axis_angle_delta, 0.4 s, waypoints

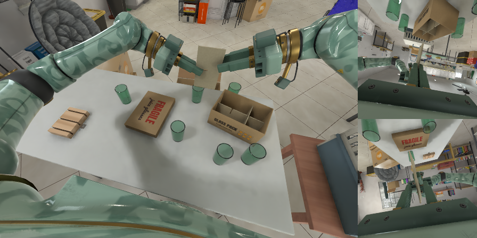R 499 -10 1111, -1 91 -43, -100 -1 1, 30. L 499 53 1077, 0 -92 -38, 100 0 1, 2. Base. Head 15 56. Camera 148 19 1331, 55 15 -83, 26 -97 0

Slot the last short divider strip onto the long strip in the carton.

right position: 0.1 1.0 -0.5; rotation: 0.26 -0.50 -0.82 0.1
left position: 0.0 0.0 0.0; gripper: 0.0
base: 0.0 0.0 0.0
